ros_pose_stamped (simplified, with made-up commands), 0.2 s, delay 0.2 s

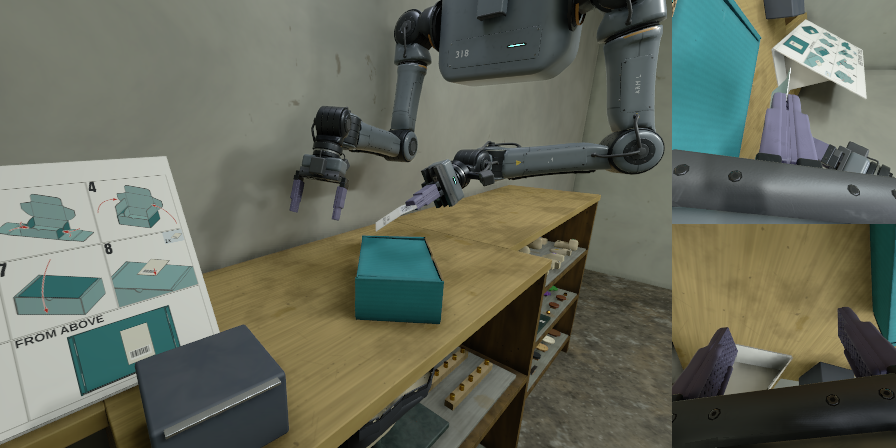R 532 -197 165, 35 4 -93, -37 92 -11, 94. L 426 -2 191, 93 -18 -33, 25 -34 90, 0. Base. Camera 1052 349 349, -71 -65 -28, -68 74 -1
right_pose: {position: {x: 0.5322, y: -0.1968, z: 0.1650}, orientation: {x: -0.197, y: 0.964, z: -0.018, w: 0.180}}
right_gripper: {position: 0.0940}
left_pose: {position: {x: 0.4263, y: -0.0021, z: 0.1912}, orientation: {x: 0.698, y: 0.420, z: 0.430, w: 0.389}}
left_gripper: {position: 0.0003}
base: {forward: 0.0000, left: 0.0000, turn_left: 0.000}

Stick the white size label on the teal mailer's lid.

right_pose: {position: {x: 0.5322, y: -0.1971, z: 0.1650}, orientation: {x: -0.197, y: 0.964, z: -0.018, w: 0.180}}
left_pose: {position: {x: 0.4262, y: -0.0024, z: 0.1913}, orientation: {x: 0.698, y: 0.420, z: 0.430, w: 0.389}}
left_gripper: {position: 0.0000}
base: {forward: -0.0001, left: 0.0000, turn_left: -0.001}
